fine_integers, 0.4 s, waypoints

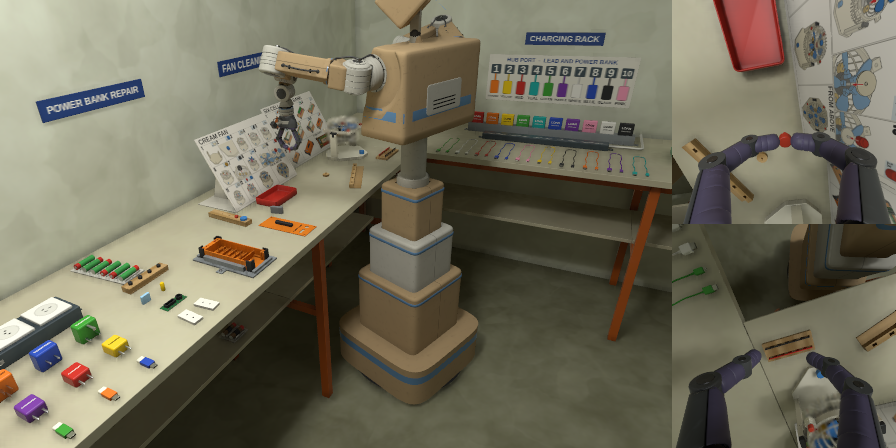R 310 -278 1048, 0 0 -100, 1 100 0, 52, tips 0 -35 146, 0 34 147. L 427 276 998, 1 0 -100, 98 20 0, 10, tips 0 15 130, 0 -12 130. Base. Camera -1070 1350 1587, 67 -59 -46, -67 -74 -4
30996,-27769,104776,-158,-31402,68,5217,0,-3469,14633,0,3408,14682,42673,27634,99793,19845,24282,21,1034,0,1500,12974,0,-1194,13031,0,0,0

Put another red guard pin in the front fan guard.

31133,-28069,104650,-221,-31381,-45,5215,0,-3450,14631,0,3431,14696,42808,27344,99812,19798,24312,39,0,0,1179,12822,0,-941,12908,1513,-5918,-1303
